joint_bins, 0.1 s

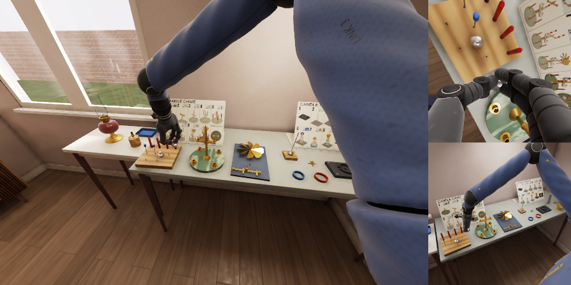R joints 131 1 -128 100 -49 14 -133, 804 131 951, 35 1 -94, 72 -64 27, 0, tips 0 -14 176, 15 1 176, -15 11 179. Torso joints 542. Base. Head -7 34. Camera 144 -12 1375, 82 -10 -57, -12 -99 0

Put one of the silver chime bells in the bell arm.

132 136 128 131 128 131 124 0 128 129 127 128 128 128 128 127 127 128 128 128 128 128 128
